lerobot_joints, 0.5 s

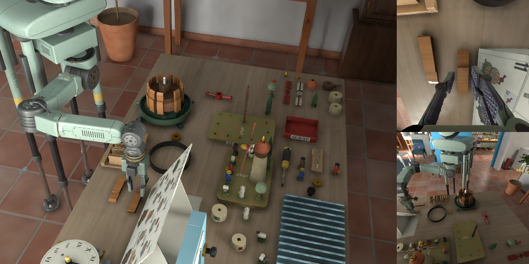R joints 67 101 -88 100 -83 91 -87, 722 -161 54, 2 -6 -100, 87 49 -1, 36. Torso joints 607. Base. Camera 1572 -804 1251, -49 56 -66, 74 67 2
{"j1.pos": 67.2, "j2.pos": 100.5, "j3.pos": -88.2, "j4.pos": 99.6, "j5.pos": -82.5, "j6.pos": 90.9, "j7.pos": -86.6, "grip.pos": 30, "t1.pos": 607.3, "forward.pos": 0.0, "left.pos": 0.0, "turn_left.pos": 0.0}

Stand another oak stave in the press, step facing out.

{"j1.pos": 67.3, "j2.pos": 99.3, "j3.pos": -89.9, "j4.pos": 100.7, "j5.pos": -84.9, "j6.pos": 89.0, "j7.pos": -85.7, "grip.pos": 31, "t1.pos": 607.2, "forward.pos": 0.0, "left.pos": 0.0, "turn_left.pos": 0.0}
